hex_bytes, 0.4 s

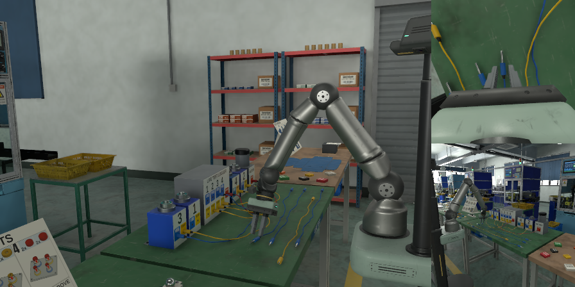R 141 552 1393, -26 91 -33, -78 0 63, 23. Base. Camera 587, 0 15 99, 100 3 0

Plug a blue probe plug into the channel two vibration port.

7AE7FD8BC800800800C95800800800
